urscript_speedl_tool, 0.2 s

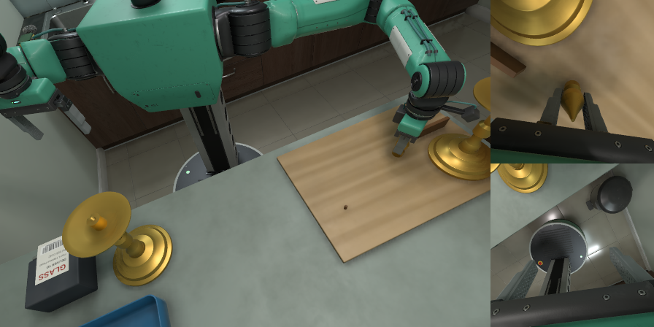R -477 375 409, 0 100 0, -100 0 -3, 110. L 348 592 456, 0 100 0, -63 0 -78, 31. Camera 642, -11 80 59, 99 13 0

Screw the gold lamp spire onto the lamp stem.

speedl(in_tool([0.000, 0.000, 0.000, 0.00, 0.00, 0.00]), a=5) # right
rq_move(0) # right
speedl(in_tool([0.000, -0.001, -0.003, -0.01, 0.01, 0.00]), a=5) # left
rq_move(255) # left
